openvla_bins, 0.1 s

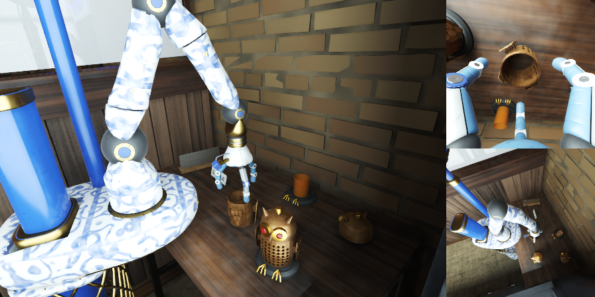R 54 125 810, 8 92 39, -24 -36 90, 118, tips 0 -67 147, 58 33 147, -58 33 147. Base. Camera 561, -7 -92 -38

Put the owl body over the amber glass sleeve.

128 128 128 128 129 129 212 128 128 128 128 128 128 128 128 128 128 128 128
